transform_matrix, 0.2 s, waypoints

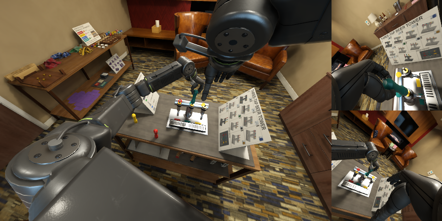R 408 56 570, 0 0 -100, 100 0 0, 81, tips 13 -10 103, 18 89 104, 3 90 105, -11 90 102, -24 88 86. L 652 133 334, -2 1 -100, -79 61 2, 21, tips 13 -20 104, 20 -54 105, 5 -54 105, -8 -36 47, -18 -36 43. Base. Camera 122 39 773, 56 32 -77, 49 -87 0
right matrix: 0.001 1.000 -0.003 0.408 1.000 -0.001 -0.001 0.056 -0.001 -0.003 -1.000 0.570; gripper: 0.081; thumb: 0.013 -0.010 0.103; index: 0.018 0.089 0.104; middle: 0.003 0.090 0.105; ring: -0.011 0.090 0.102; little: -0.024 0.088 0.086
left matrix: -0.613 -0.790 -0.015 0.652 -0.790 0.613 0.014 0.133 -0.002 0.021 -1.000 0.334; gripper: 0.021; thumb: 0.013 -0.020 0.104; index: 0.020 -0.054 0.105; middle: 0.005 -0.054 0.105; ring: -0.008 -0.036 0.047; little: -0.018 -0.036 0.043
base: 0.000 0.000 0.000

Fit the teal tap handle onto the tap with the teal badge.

right matrix: 0.000 1.000 -0.002 0.408 1.000 -0.001 -0.002 0.056 -0.002 -0.002 -1.000 0.570
left matrix: -0.613 -0.790 -0.015 0.652 -0.790 0.613 0.014 0.133 -0.002 0.021 -1.000 0.331; gripper: 0.006; thumb: 0.014 -0.038 0.099; index: 0.018 -0.045 0.102; middle: 0.005 -0.045 0.101; ring: -0.008 -0.035 0.047
